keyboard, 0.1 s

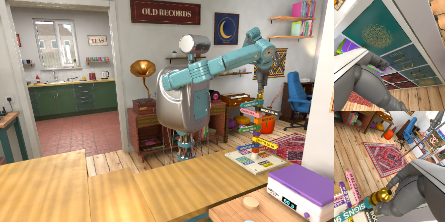R 464 171 971, 0 100 1, 58 0 82, 21, tips 15 22 125, 15 72 126, 6 43 74. L 637 64 1281, 0 100 0, -81 0 59, 96, tips 15 12 123, 21 -106 124, 4 -106 125. Base. Camera 559, -1 26 97, 100 3 0

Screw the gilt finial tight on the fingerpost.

R> q9 x7 thumb -1 3 0 index 0 -3 0
